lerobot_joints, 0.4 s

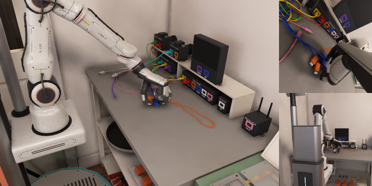R joints -1 2 133 -76 35 62, 537 -98 863, -10 -31 -95, 94 -35 1, 12, tips 24 43 155, 24 92 157, 9 61 106, -14 57 94, -30 56 85. Torso joints 436. Base. Camera 55 -946 1504, 36 78 -51, 91 -42 -1
{"j1.pos": -1.3, "j2.pos": 2.3, "j3.pos": 132.7, "j4.pos": -76.2, "j5.pos": 35.4, "j6.pos": 62.5, "grip.pos": 9, "thumb_x.pos": 24.4, "thumb_y.pos": 43.3, "thumb_z.pos": 154.5, "index_x.pos": 24.4, "index_y.pos": 91.5, "index_z.pos": 156.8, "middle_x.pos": 8.9, "middle_y.pos": 61.5, "middle_z.pos": 105.5, "ring_x.pos": -13.8, "ring_y.pos": 57.1, "ring_z.pos": 94.2, "little_x.pos": -30.5, "little_y.pos": 55.6, "little_z.pos": 85.1, "t1.pos": 436.5, "forward.pos": 0.0, "left.pos": 0.0, "turn_left.pos": 0.0}

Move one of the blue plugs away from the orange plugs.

{"j1.pos": -1.1, "j2.pos": 2.7, "j3.pos": 132.7, "j4.pos": -76.5, "j5.pos": 34.9, "j6.pos": 63.0, "grip.pos": 8, "thumb_x.pos": 24.3, "thumb_y.pos": 43.4, "thumb_z.pos": 154.5, "index_x.pos": 24.4, "index_y.pos": 89.6, "index_z.pos": 156.8, "middle_x.pos": 8.9, "middle_y.pos": 61.5, "middle_z.pos": 105.7, "ring_x.pos": -13.8, "ring_y.pos": 57.1, "ring_z.pos": 94.3, "little_x.pos": -30.2, "little_y.pos": 55.6, "little_z.pos": 85.2, "t1.pos": 436.4, "forward.pos": 0.0, "left.pos": 0.0, "turn_left.pos": 0.0}
